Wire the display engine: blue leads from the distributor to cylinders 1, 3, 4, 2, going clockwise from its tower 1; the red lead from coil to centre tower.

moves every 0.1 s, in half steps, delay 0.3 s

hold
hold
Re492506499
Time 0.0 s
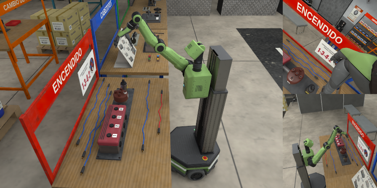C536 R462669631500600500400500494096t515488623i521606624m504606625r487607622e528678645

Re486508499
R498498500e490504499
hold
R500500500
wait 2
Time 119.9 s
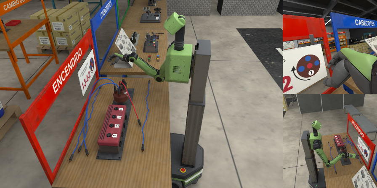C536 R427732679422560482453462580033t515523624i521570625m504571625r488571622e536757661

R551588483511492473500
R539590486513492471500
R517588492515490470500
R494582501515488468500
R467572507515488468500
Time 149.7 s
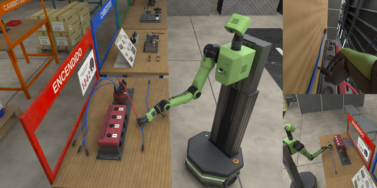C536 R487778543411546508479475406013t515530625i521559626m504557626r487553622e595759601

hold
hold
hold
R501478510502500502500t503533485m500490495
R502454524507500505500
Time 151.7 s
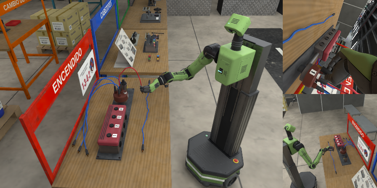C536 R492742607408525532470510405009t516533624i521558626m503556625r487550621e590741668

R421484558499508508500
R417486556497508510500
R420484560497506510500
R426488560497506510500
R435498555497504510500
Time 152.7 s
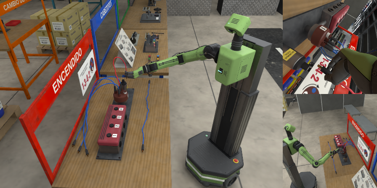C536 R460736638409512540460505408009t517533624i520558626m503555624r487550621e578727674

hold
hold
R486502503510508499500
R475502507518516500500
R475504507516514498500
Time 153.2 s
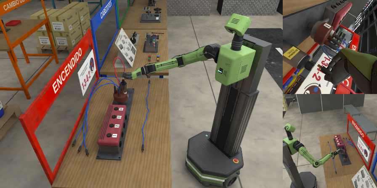C536 R459737639409512541460505409009t517533624i520558626m503555624r487550621e578728673

R484506504
R494506505502504498500
R498506502
R500506500500500500500
R500508500500498500500
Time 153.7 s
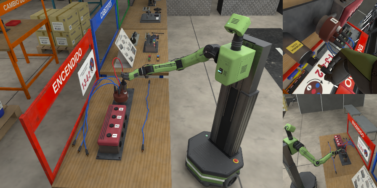C536 R454739641413508549452514413009t517533624i520558626m503555624r487549621e574732665

R500510500
R500508500500498500500
R500508500
R500510500
hold
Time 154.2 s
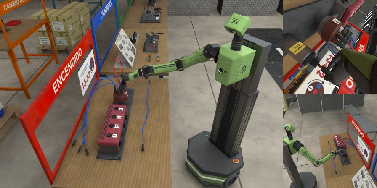C536 R454741641413508549452515413009t517532624i520558625m503555624r487549621e575733665

hold
hold
hold
hold
R500514500t503538482i499477490m501490496
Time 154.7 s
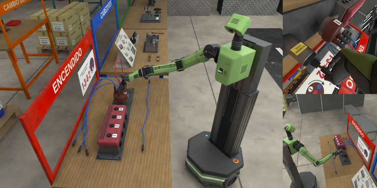C536 R454741641413508548453515413009t517532624i520558625m503555624r487549621e575733665

R500522500500500498500t504541479i499475489m501489495r501497499
R498532502500500496500t504542478i499475488r501496499
R498536502500502496500t504543478i498474488m502488494
R500542504499502494500
R501540506t505544477i499474488
R501542508499502492500
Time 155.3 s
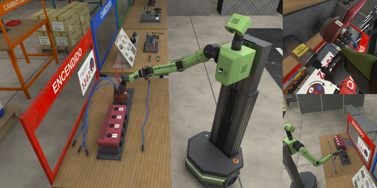C536 R454745641413508548454515413009t516532625i520557626m503554625r488549621e575734663

R499544512
R497544510499504492500
R495540507
R494540505
R496540502
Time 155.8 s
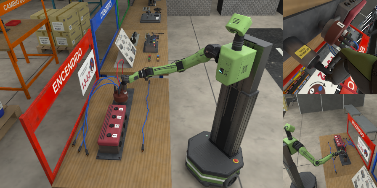C536 R454745641412508548454515413009t513532625i520557626m504555625r488549621e575735663

R500538504
R503536506
R500522504500500496500
R500506502498500498500
R500496500
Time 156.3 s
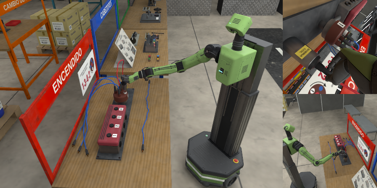C536 R454746641413508548454515413009t513532625i520557626m504555625r488549621e575735663

R500490498500500500500
hold
R502492498
hold
hold
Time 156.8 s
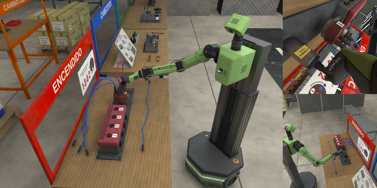C536 R454745641413509548454515413009t515532625i521557626m505555625r488549621e575734664

R502496498t505540481i499477490m500490495r500499499
R504498498t502519493i500494497m499503499r500510501
R509492493500498500500t500493499i501515500m499513500r500521501
R519486488t500482500i501521500m500518500r500525501
R532482479500498496500t499479500i500521499m500518500r500517500
R542482476499500494500i500511499m500513500r500512499
R547486465491506489500t500495500i500503499
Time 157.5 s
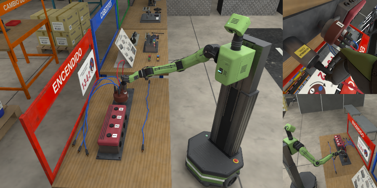C536 R455744641412508547455515412018t516530624i521564626m504563625r488563622e576733666

R548492455483512486500t500501500i500499500
R543496449476516484500
R537500448474518484500
R535500450474518484500
R537498450474518482500
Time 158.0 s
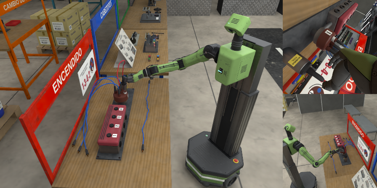C536 R466740632416520550451512413050t515514624i521579625m504579625r488579621e579735667

R539496450472518483500
R543494448472516483500
R545492447474516482500
R549490449474514482500
R553488449474514482500
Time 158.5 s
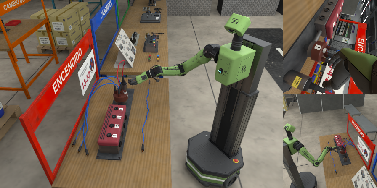C536 R479741617431548554437498422049t515515624i521579625m504579625r488579621e577743654

R557486448474514480500
R559482448474514478500
R563482450474514478500
R570480453474514478500
R572478457474512480500
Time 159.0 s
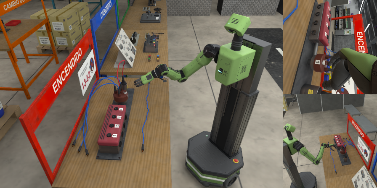C536 R494738603449571548427492432049t515515624i521579625m504579625r488579621e575748638

R570478461476512480500
R563482468480510482500
R538490482489506489500
R514496495
R502500500500500498500
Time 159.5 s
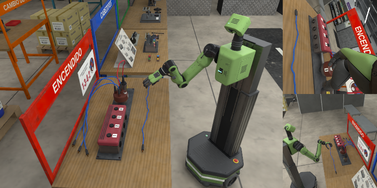C536 R513733591468588534418492443049t515515624i521579625m504579625r488579621e574749623

hold
hold
B500500505
B500500512
B500500522
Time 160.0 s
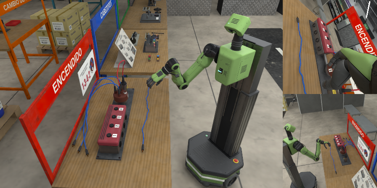C536 R515733590470590533418493444049t515515624i521579625m504579625r488579621e574749622

R500500498 B500500531
B500500540
R500500498 B500500547
B500500554
R500500498 B500500561
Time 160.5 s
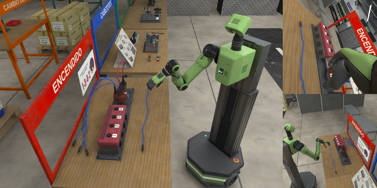C536 R515733579467590530422493438049t515515624i521579625m504579625r488579621e571749614

B500500567
B500500571
B500500575
B500500579
B500500581
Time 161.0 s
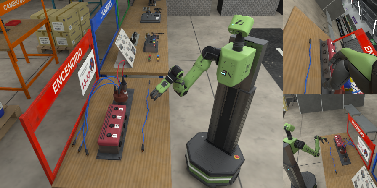C536 R522733548462590522438493422049t515515624i521579625m504579625r488579621e569749592

B500500582
B500500583
B500500582
B500500580
B500500577
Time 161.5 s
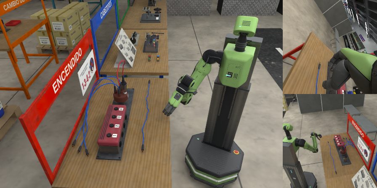C536 R541733509457590510464493407049t515515624i521579625m504579625r488579621e573749565

B500500574
B500500570
B500500564
B500500557
B500500550
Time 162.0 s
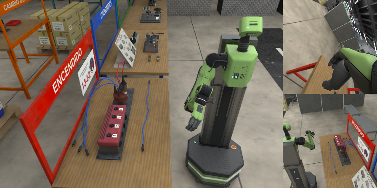C536 R573733475456590496495493400049t515515624i521579625m504579625r488579621e584749541

B500500543
B500500535
B500500526
B500500517
R498500502 B500500508
